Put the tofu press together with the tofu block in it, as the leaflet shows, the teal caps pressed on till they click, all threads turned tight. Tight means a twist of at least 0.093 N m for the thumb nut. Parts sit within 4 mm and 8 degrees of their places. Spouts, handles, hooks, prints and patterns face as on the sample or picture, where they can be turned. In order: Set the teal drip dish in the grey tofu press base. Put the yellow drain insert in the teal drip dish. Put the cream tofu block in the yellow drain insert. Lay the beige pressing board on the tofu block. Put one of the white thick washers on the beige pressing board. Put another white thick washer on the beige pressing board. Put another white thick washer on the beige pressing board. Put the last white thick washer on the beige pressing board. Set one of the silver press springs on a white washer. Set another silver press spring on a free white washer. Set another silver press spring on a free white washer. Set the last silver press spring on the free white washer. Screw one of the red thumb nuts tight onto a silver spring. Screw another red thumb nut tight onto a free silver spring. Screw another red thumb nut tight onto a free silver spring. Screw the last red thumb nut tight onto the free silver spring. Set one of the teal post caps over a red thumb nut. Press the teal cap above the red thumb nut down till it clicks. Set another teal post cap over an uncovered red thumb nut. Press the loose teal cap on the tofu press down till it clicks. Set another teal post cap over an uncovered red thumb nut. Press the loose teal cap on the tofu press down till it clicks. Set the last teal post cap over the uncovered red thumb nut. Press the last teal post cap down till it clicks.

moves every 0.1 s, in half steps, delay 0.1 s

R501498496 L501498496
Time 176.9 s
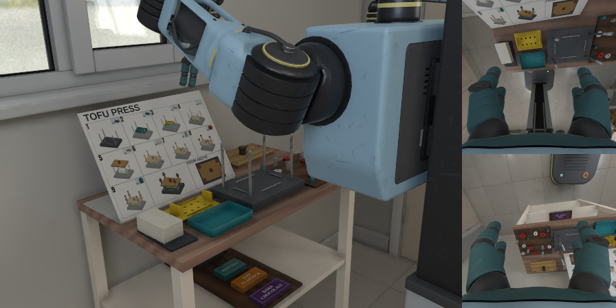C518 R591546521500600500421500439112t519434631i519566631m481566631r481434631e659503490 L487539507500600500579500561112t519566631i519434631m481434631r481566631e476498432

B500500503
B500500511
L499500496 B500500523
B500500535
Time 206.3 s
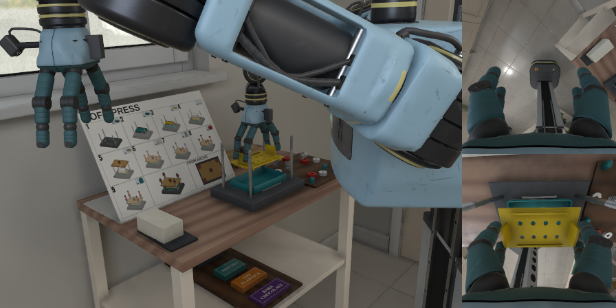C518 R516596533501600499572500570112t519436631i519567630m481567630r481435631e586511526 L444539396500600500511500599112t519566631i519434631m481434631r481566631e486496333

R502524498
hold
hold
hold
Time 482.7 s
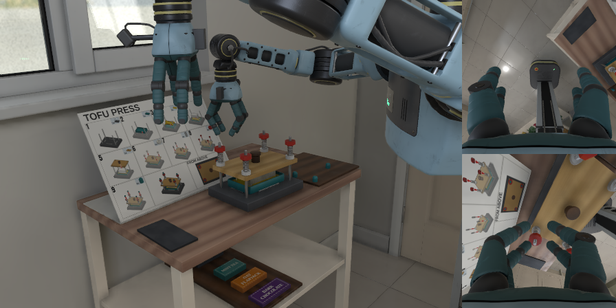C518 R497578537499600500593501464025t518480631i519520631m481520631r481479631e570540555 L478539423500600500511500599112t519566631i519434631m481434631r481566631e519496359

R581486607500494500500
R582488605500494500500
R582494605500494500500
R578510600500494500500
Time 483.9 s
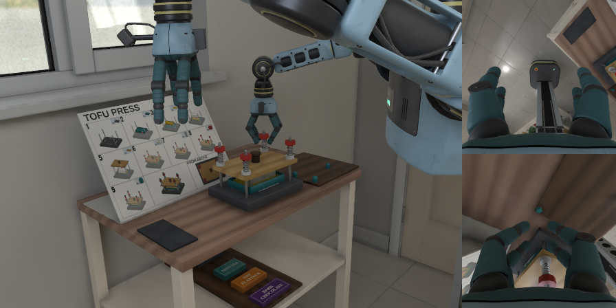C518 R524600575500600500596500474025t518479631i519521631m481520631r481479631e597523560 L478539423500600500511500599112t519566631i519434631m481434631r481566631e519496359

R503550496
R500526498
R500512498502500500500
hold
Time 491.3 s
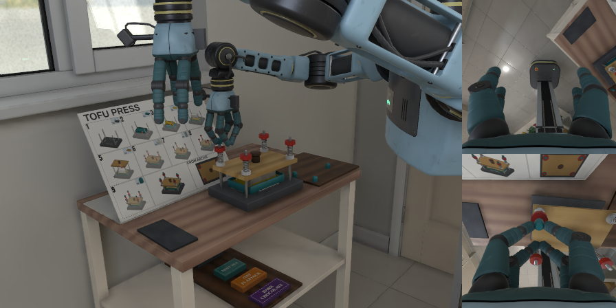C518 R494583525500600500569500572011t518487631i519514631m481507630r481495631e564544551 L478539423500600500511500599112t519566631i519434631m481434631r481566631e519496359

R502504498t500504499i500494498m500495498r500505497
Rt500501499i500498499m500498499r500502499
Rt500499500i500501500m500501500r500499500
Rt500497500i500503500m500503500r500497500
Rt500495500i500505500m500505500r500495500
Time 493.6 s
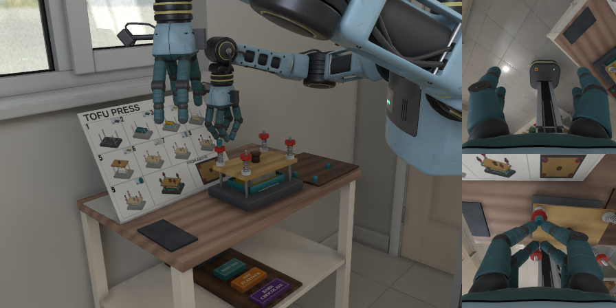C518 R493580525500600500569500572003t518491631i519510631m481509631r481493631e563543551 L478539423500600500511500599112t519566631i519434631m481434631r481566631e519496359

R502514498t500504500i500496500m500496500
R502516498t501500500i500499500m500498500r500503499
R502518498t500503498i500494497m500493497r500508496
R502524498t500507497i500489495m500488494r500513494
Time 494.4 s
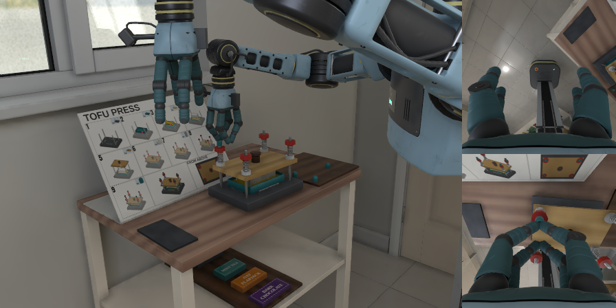C518 R494581524498600501569501572000t519494630i519508630m481507631r481495631e564543551 L478539422500600500511500599112t519566631i519434631m481434631r481566631e519496359

hold
hold
R500520502i500491497
R502508502
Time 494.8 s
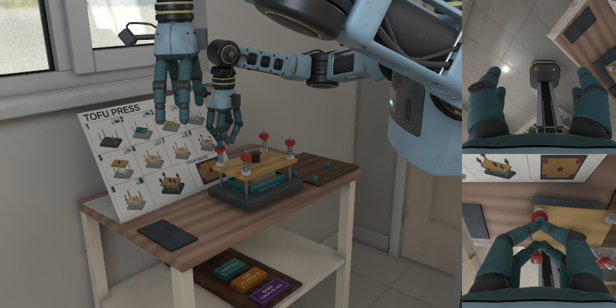C518 R494581524497600502569501572000t519495630i519508630m481507631r481496631e564543551 L478539422500600500511500599112t519566631i519434631m481434631r481566631e519497360

R502482502497498493500
R509458505497494495500r500509496
R540444520498484498500t500499500i500497499m500496498r500503498
R573442537500472500500t500491500i500507500m500506499r500492499
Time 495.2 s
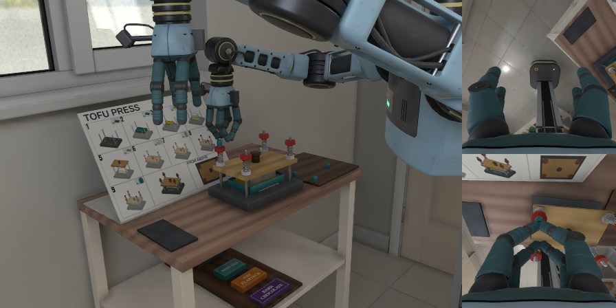C518 R494579525500600500568500574000t519495631i519507630m481507631r481496631e563543551 L477539423500600500511500599112t519566631i519434631m481434631r481566631e519497360

R602460551500464500500t500485501i500513501m500512500r500485500
R614478561500460498500t500487500i500513501m500512500r500485500
R618492566500460498500
R618496566500458498500
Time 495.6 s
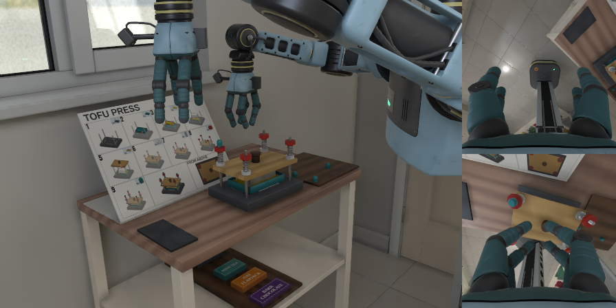C518 R509572533499600500553500585021t519481631i519518631m481518631r481483631e577536558 L478539423500600500511500599112t519566631i519434631m481434631r481566631e519496359

R620498566500458498500t500499500
R620498564500458498500
R622502564498458498500
R618508564498458498500e620416455
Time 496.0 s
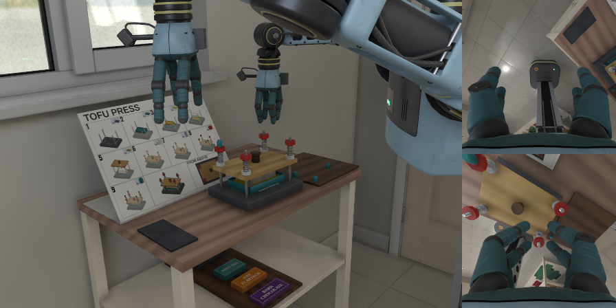C518 R528572544499600501531500595025t519479631i519521631m481520631r481479631e601519559 L478539423500600500511500599112t519566631i519434631m481434631r481566631e519496359

R610530561498460498500
R599554555500460500500
R579584542500460500500
R558606529500458500500
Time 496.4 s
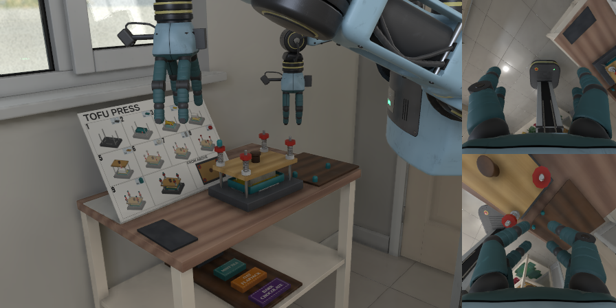C518 R545578554499600500509500600025t519479631i519521631m481520631r481479631e619507551 L478539423500600500511500599112t519566631i519434631m481434631r481566631e519496359

R534620515502458498500
R519624507502460500500
R510616501502464500500
R504600499500468500500
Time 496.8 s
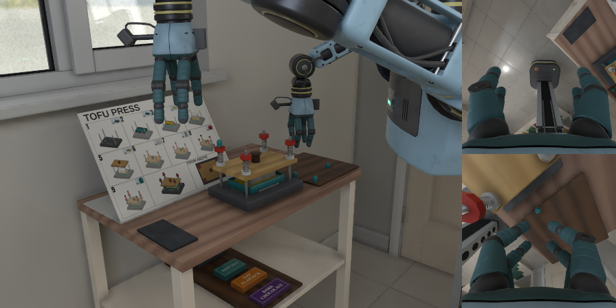C518 R550597557500600500486500599025t519479631i519521631m481520631r481479631e619507551 L478539423500600500511500599112t519566631i519434631m481434631r481566631e519496359

R505574497500476500500
R503550496500484500500
R502528498
R502512498502496500500
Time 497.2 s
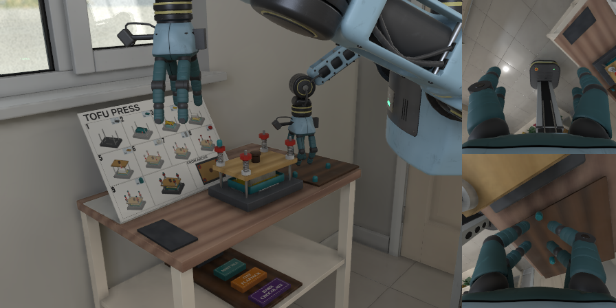C518 R551610557500600499473501596025t519479631i519521631m481520631r481479631e614510554 L478539423500600500511500599112t519566631i519434631m481434631r481566631e519496359

hold
hold
R500498498
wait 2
R500508498
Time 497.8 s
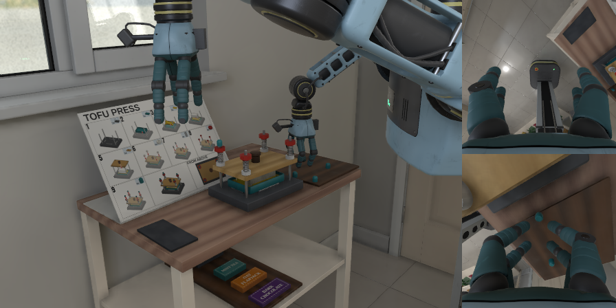C518 R551611557500600500472500596025t519479631i519521631m481520631r481479631e613511555 L478539423500600500511500599112t519566631i519434631m481434631r481566631e519496359

R500518498
R502532498
R502542498
R502540498
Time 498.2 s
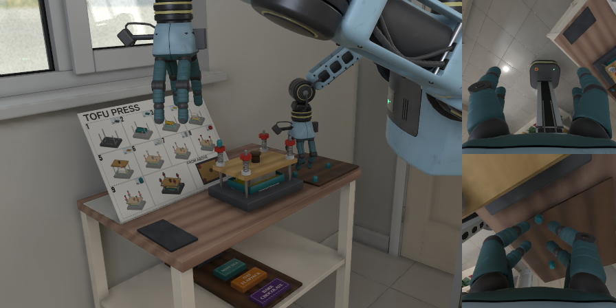C518 R550613557500600500472500596025t519479631i519521631m481520631r481479631e612512555 L478539423500600500511500599112t519566631i519434631m481434631r481566631e519496359

R502532498
R502518498
hold
hold
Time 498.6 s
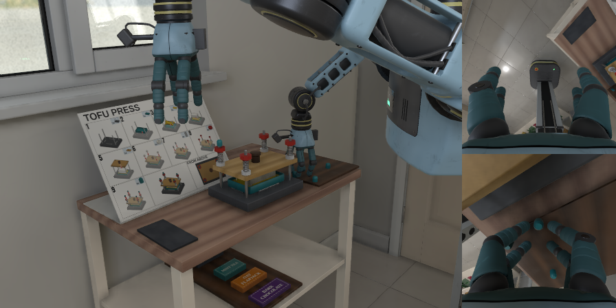C518 R550619557500600500472500596025t519479631i519521631m481520631r481479631e609515557 L478539423500600500511500599112t519566631i519434631m481434631r481566631e519496359

Rt500504500i500494500m500496500r500505500
hold
R500500498t500505500i500494500m500496500r500505500
Rt500505500i500494500m500496500r500505500
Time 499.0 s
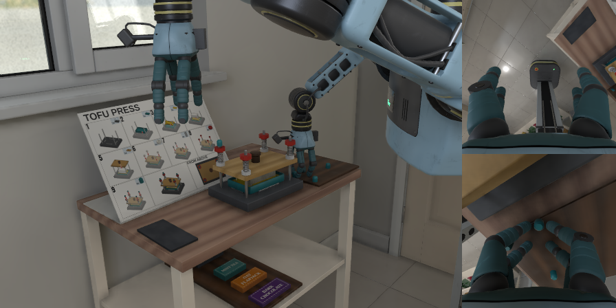C518 R551620557500600500472500596019t519482631i519517631m481518631r481482631e609515557 L478539423500600500511500599112t519566631i519434631m481434631r481566631e519496359

Rt500504500i500494500m500496500r500505500
Ri500497500m500496500r500505500
Rt500499500i500499499m500496500r500505500
Rm500496500r500505500
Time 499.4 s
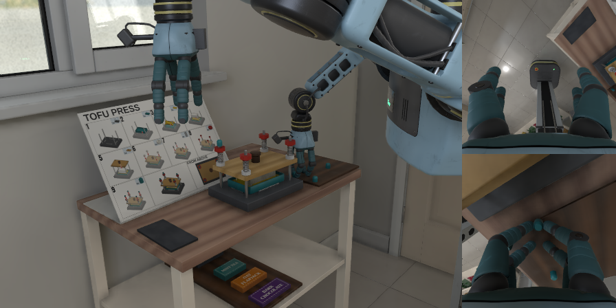C518 R550620557500600500472500596012t519485631i519514632m481514631r481488631e609515557 L478539423500600500511500599112t519566631i519434631m481434631r481566631e519496359

Rm500496500r500505500
Rm500496501r500505500
Rm500496500r500504500
Rm500495500
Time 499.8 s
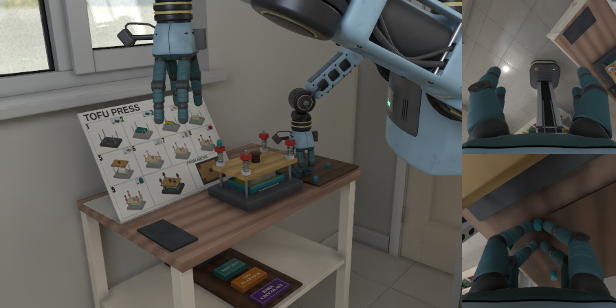C518 R550620557500600500472500596014t519484631i519514631m481509631r481493631e609515557 L478539423500600500511500599112t519566631i519434631m481434631r481566631e519496359

Rt500503499i500496499m500496498r500504498
Rt500506498i500491497m500492496r500508496
R502496498
R502488498t500506498r500508496
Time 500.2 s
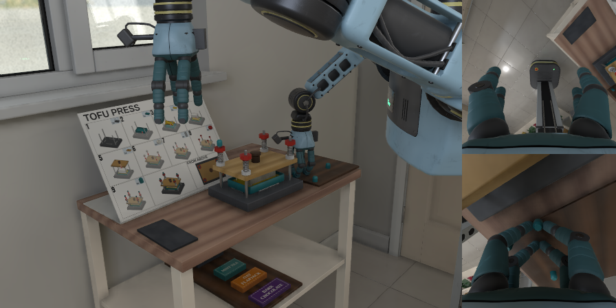C518 R550620557500600500472500596012t519485631i519513631m481507631r481495631e609515557 L478539423500600500511500599112t519566631i519434631m481434631r481566631e519496359

R502476498i500492497e515496496
R500452500
R497428504
R490402511
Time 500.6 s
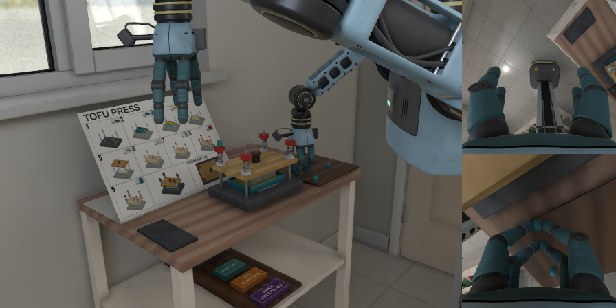C518 R551617557500600500472500596011t519485631i519512631m481507631r481495631e611514556 L478539423500600500511500599112t519566631i519434631m481434631r481566631e519496359

R485384520
R478372527
R475368531
R467368530
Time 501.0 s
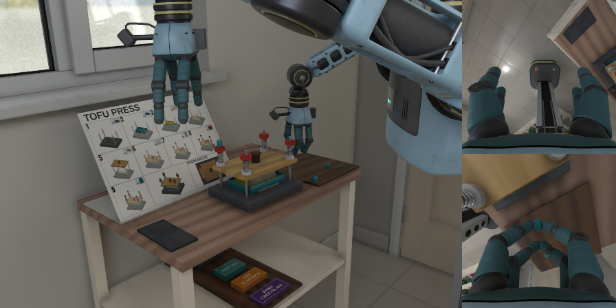C518 R548600560500600500472500596011t519485631i519512631m481507631r481495631e616509553 L478539423500600500511500599112t519566631i519434631m481434631r481566631e519496359

R458374522e493510505
R441394503
R424420481
R424460465
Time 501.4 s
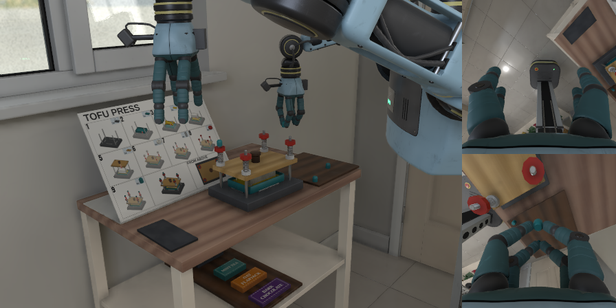C518 R542580564500600500472500596011t519485631i519512631m481507631r481495631e616509553 L478539423500600500511500599112t519566631i519434631m481434631r481566631e519496359

R433494460
R456514469
R477518480
R493514491
